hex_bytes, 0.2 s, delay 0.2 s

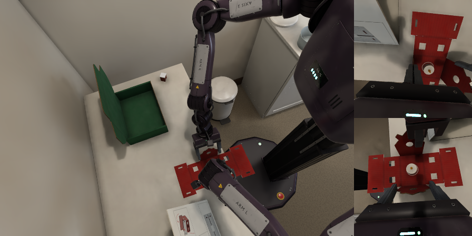R 63 929 267, 14 88 -46, -95 0 -30, 87. L 76 921 141, 0 100 -1, -30 1 95, 2. Base. Camera 994, -8 90 44, 100 9 0

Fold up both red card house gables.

8347FB8478048A08023C68027FC801800800800FFF800800800
